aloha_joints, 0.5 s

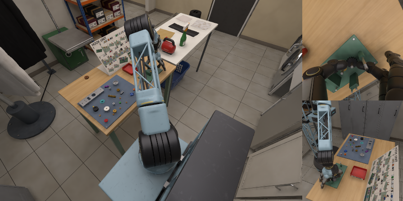R joints 41 62 -21 70 23 52 70, 563 -663 25, -1 0 -100, -72 -70 1, 23, tips 0 -26 158, 30 100 174, 0 20 160, -30 101 174. Torso joints 580. Base. Camera -16 144 864, 36 -47 -81, -80 -60 0
[0.722, 1.089, -0.362, 1.224, 0.402, 0.902, 1.216, 0.15, 0.000, -0.026, 0.158, 0.030, 0.100, 0.174, 0.000, 0.020, 0.160, -0.030, 0.101, 0.174, 0.580, 0.000, 0.000, 0.000]

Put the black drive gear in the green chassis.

[0.719, 1.093, -0.367, 1.217, 0.398, 0.912, 1.223, 0.17, 0.000, -0.027, 0.158, 0.030, 0.100, 0.173, 0.000, 0.021, 0.160, -0.030, 0.100, 0.174, 0.580, 0.000, 0.000, 0.000]
